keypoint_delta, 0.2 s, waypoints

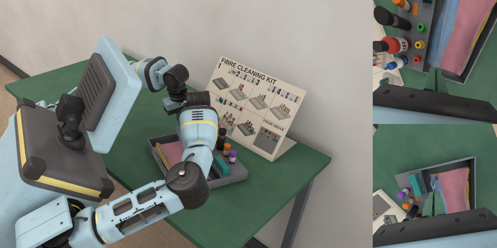R 101 794 1011, 15 99 6, -91 16 -39, 2. L 27 794 1178, 15 99 7, -90 16 -40, 2. Base. Camera 920, 3 56 83, 100 -6 0

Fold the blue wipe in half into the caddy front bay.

R484509493516494507509499504 L484509494510499504517494508 B500500500
